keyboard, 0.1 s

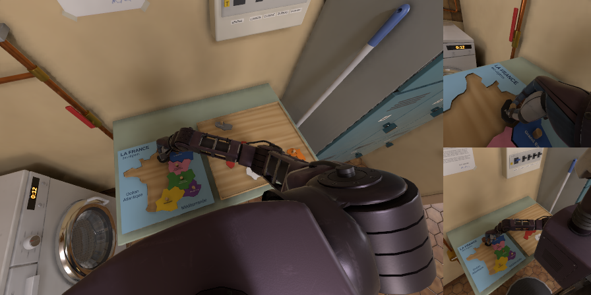R -244 618 277, -32 90 -29, -68 0 73, 1, tips 13 29 105, 13 49 106, 6 38 53, -9 35 47, -18 35 43. Camera 1546, 0 89 45, 100 0 0

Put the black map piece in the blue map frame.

> f1 x1
